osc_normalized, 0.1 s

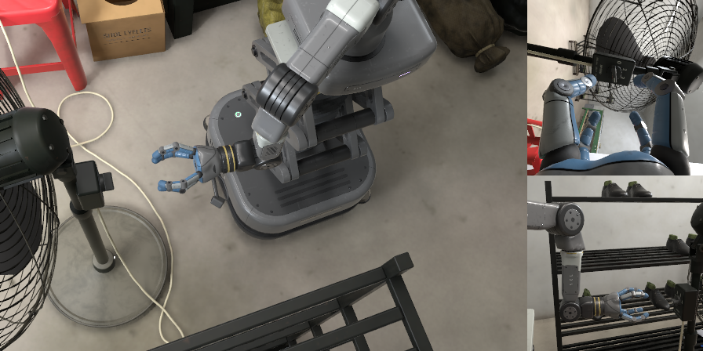R 139 -468 797, -14 -99 0, -55 8 83, 70, tips 0 -42 123, 41 0 123, 0 41 123, -42 0 123. Camera 611 -615 2203, -26 23 -94, 37 92 13

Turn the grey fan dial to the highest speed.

[0.000, 0.006, 0.003, 0.000, 0.000, 0.000, -0.11, 0.000, 0.000, 0.000, 0.000, 0.000, 0.000, 0.000, 0.000, 0.000, 0.000, 0.000, 0.000]
